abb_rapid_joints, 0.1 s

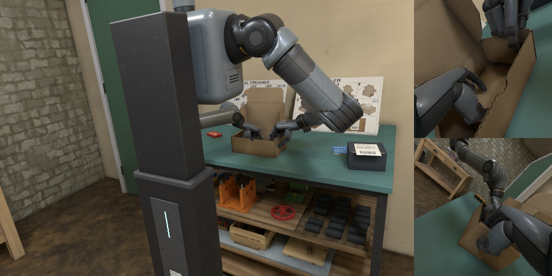R joints 8 42 -27 100 97 -60 -77, 451 -118 60, 6 38 -92, 4 92 39, 4, tips 17 34 122, 25 63 124, 6 46 61, -14 43 57. L joints 5 12 -40 96 5 -56 12, 490 17 19, 0 0 -100, -84 54 0, 26, tips 15 -17 123, 26 -75 124, 6 -44 67, -13 -42 59. Torso joints 760. Base. Camera -665 -506 482, 79 53 -30, 53 -84 -10
T_ROB_R: MoveAbsJ [8.2,42.0,-26.6,99.7,97.4,-60.2,-76.6], vmax, fine, tool0;
T_ROB_R: g_MoveTo 3.5;
T_ROB_R: Set_thumb [16.9,34.2,122.0];
T_ROB_R: Set_index [24.9,62.7,124.3];
T_ROB_R: Set_middle [5.6,45.7,60.7];
T_ROB_R: Set_ring [-13.6,43.2,56.8];
T_ROB_L: MoveAbsJ [4.9,12.3,-40.2,96.4,5.4,-55.9,11.7], vmax, fine, tool0;
T_ROB_L: g_MoveTo 26.0;
T_ROB_L: Set_thumb [15.3,-16.9,123.2];
T_ROB_L: Set_index [26.1,-74.6,124.4];
T_ROB_L: Set_middle [5.6,-44.1,66.6];
T_ROB_L: Set_ring [-13.4,-41.9,59.1];
Set_torso [760.2];
Set_base [0.0,0.0,0.0];

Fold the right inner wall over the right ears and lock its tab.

T_ROB_R: MoveAbsJ [10.0,40.9,-28.9,96.4,95.3,-60.4,-75.7], vmax, fine, tool0;
T_ROB_R: g_MoveTo 0.1;
T_ROB_R: Set_thumb [18.0,39.1,120.9];
T_ROB_R: Set_index [24.1,53.9,121.1];
T_ROB_R: Set_middle [5.6,44.8,63.2];
T_ROB_R: Set_ring [-13.5,42.3,57.3];
T_ROB_L: MoveAbsJ [5.1,12.0,-40.4,93.2,5.8,-53.7,11.4], vmax, fine, tool0;
T_ROB_L: g_MoveTo 11.2;
T_ROB_L: Set_thumb [17.3,-23.7,122.5];
T_ROB_L: Set_index [25.9,-70.3,124.0];
T_ROB_L: Set_middle [5.6,-44.1,66.7];
Set_torso [757.6];
